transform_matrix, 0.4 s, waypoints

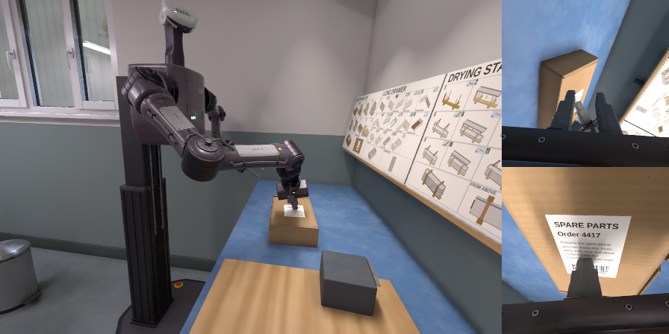R 530 17 86, 16 51 -85, -98 -5 -21, 0. L 359 206 164, 85 -22 -49, 53 19 83, 26. Base. Camera 505 -872 437, -17 96 -22, 98 18 3
right matrix: 0.146 -0.977 0.158 0.530 -0.860 -0.046 0.508 0.017 -0.488 -0.210 -0.847 0.086; gripper: 0.000
left matrix: 0.093 0.525 0.846 0.359 0.957 0.188 -0.221 0.206 -0.275 0.830 -0.485 0.164; gripper: 0.026
base: 0.000 0.000 0.000

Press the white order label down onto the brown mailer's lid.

right matrix: 0.144 -0.978 0.153 0.528 -0.861 -0.048 0.506 0.039 -0.488 -0.205 -0.849 0.086
left matrix: 0.092 0.524 0.847 0.361 0.957 0.188 -0.220 0.206 -0.275 0.831 -0.484 0.164
base: 0.000 0.000 0.001
